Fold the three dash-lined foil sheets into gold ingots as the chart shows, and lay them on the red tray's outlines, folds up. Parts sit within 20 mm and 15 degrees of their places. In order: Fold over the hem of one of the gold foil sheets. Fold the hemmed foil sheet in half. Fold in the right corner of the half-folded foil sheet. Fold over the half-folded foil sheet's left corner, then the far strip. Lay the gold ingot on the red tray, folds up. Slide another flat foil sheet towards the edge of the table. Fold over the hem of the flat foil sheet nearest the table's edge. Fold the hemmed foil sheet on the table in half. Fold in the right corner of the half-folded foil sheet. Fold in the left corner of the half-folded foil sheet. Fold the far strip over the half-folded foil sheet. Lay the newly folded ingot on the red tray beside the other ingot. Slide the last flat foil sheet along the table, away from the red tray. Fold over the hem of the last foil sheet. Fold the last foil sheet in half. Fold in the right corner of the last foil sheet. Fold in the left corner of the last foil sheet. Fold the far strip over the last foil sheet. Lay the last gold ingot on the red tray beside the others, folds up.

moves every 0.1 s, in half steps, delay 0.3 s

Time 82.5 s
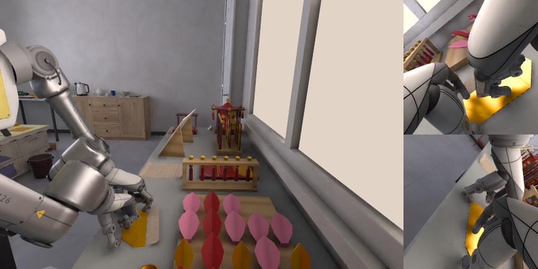C515 R446599365518598497509502600027t515521622i517580623m507547580r489544572e411490283 L446598390513599502402513486028t515481622i517420624m507453580r489457572e382577463

L500484496503500476500t501496500
L502484494503500482500
L502488494503500488500
Ri500503502 L494494496500500498500
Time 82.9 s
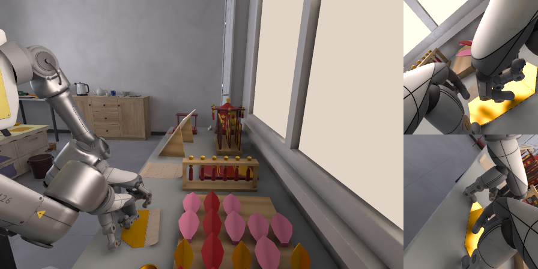C515 R446599365518598497509502600027t515521622i517580623m507547580r489544572e411490283 L447595390528596504405528486028t515481623i517420624m507453580r489457572e381577464

L484502499498500506500e498500502
L482508505498500510500
L486510507499500512500t500501500
hold
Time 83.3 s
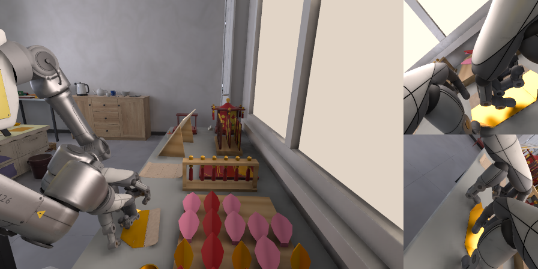C515 R446599365518598497509502600027t515521622i517581623m507547580r489544572e411490283 L447593389533594505407534486025t515477622i517420624m507453580r489457572e381577464

hold
Lt500501500
hold
Ri500502501 L498500502498502500500
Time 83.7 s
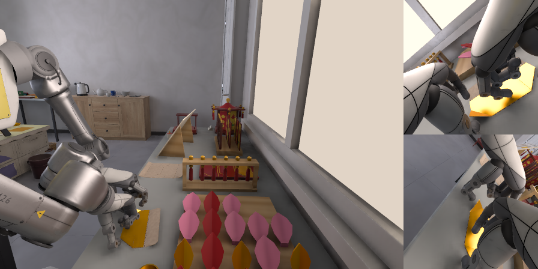C515 R446599365518598497509502600027t515521623i517581624m507547580r489544572e411490283 L445595390528596504405528486026t515478622i517420624m507453580r489457572e380577464

L504508504498508502500
L512514506500512504500
L518508503
L522500497
L525490487
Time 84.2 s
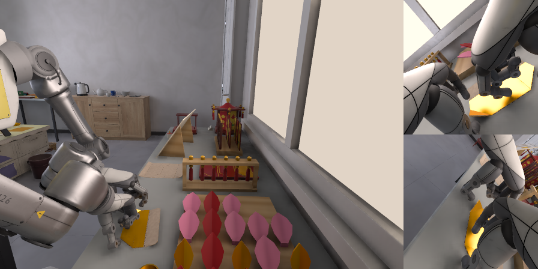C515 R446599365518598497509502600027t515521623i517581624m507547580r489544572e411490283 L445596390527596503404527490026t515479622i517420624m507453580r489457572e380576468

L529484483
L529488483e531494481
L525500487e527494487
L516508491
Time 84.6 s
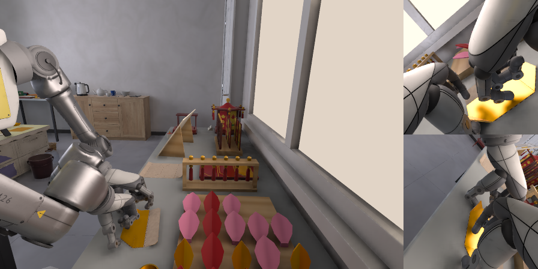C515 R446599365518598497509502600027t515521623i517580623m507547580r489544572e411490283 L450597389526597502404526492026t515479622i517420624m507453580r489457572e383576466

L506512494
L502508498
L500500500500500502500
L508490502497498514500
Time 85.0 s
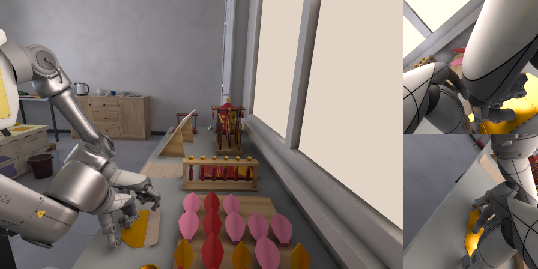C515 R446599365518598497508502600027t515521623i517580623m507547580r489544572e411490283 L455596387526597503404526492027t515479622i517420624m507453580r489457572e387575463

L516482505497496528500
L530484509496494540500
L538492512496492544500
L532500507494492538500
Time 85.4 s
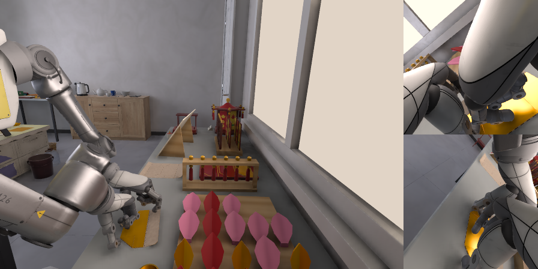C515 R446599365518598497509502600027t515521623i517581623m507547580r489544572e411490283 L456596387522598502403522491026t515479622i517420624m507453580r489457572e388575462

L518506505497494528500
L508506502499498514500e518492493
hold
hold
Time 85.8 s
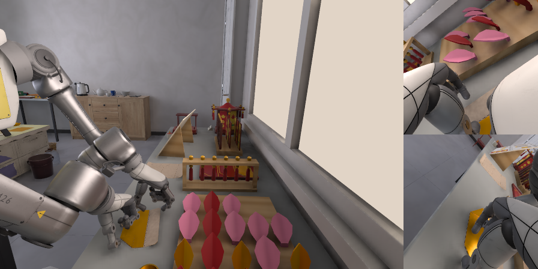C515 R446599365518598497508502600027t515521623i517580623m507547580r489544572e411490283 L462595388492600499401492486026t515479622i517420624m507453580r489457572e396573456

hold
L498508500500500504500
Ri500501502 L496516500498502506500
L488512499498502504500
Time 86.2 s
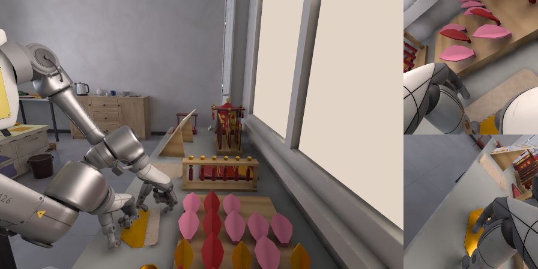C515 R446599365518598497508502600027t515521623i517581623m507547580r489544572e411490283 L462596388486599498402486485026t515479622i517420624m507453580r489457572e398572455

L482502499500502502500
L482494497
L486484497500500504500
Ri500502501 L484476497500500506500i500501500
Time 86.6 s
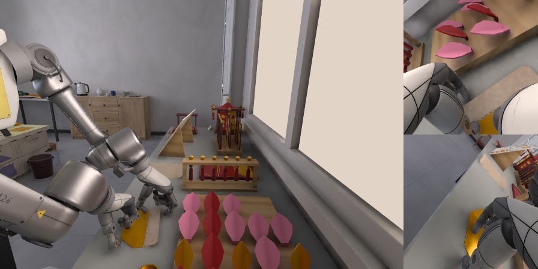C515 R446598366518598497508502600026t515521623i517580624m507547580r489544572e411490283 L461598388483599497402483486026t515479622i517420623m507453580r489457572e397573455

L480474497500500506500
L470480495
L462488494
L456498494500500498500
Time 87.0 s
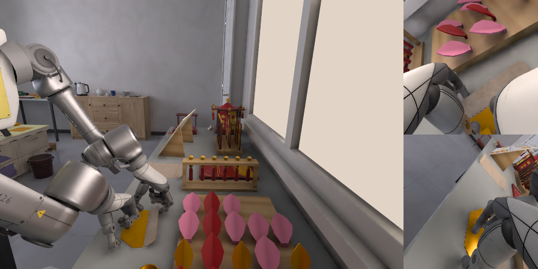C515 R446599366518598497508502600026t515521623i517580624m507547580r489544572e411490283 L458596388481598497403481486027t515479622i516419624m507453580r489457572e397573454

L454508494500500496500
L462522494502500496500
R498502496 L474528495502500496500e482506511
R505486482 L486520497
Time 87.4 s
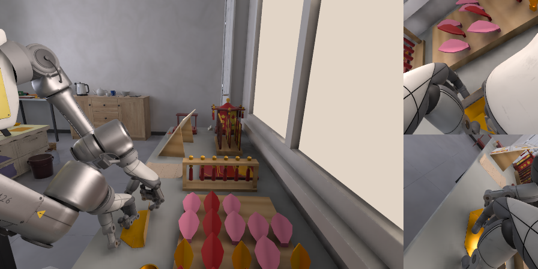C515 R446599365518598497508502600027t515521623i517580624m507547580r489544572e411490283 L450593387481598497403480486026t515479622i517420624m507453580r489457572e392576454

R514468465 L496504500
R530454447i500499499 L504492498500500498500
R541452438 L512484493500500494500
R538460446i500499499 L521488481500500490500
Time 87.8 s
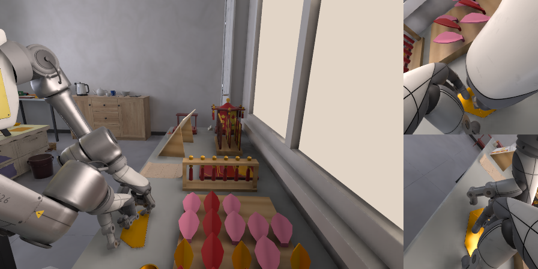C515 R446598364518598496508502600027t515521623i516582625m507547580r489544572e411489282 L446597386483599498402483486026t515479622i517420623m507453580r489457572e389576455

R528472461 L525498467500500490500
R513484481 L528506461503500488500
L526506461503500488500
L517506471500500490500
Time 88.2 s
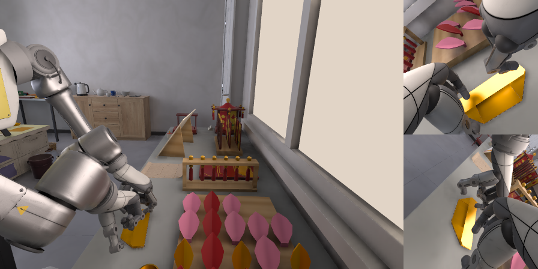C515 R454588352518598496509502600027t515521623i517581624m507547580r489544572e407480276 L449596383488599498402488486026t515479622i517420624m507453580r489457572e392576452

L513504481500500492500
L506502490
hold
hold
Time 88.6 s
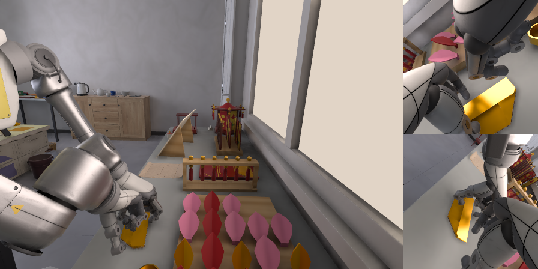C515 R456587350518598496509502600027t515521623i517581624m507547580r489544572e407479276 L455597376495600500401495486026t515479622i517420624m507453580r489457572e395575447

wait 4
L496500502
hold
L498498500
hold
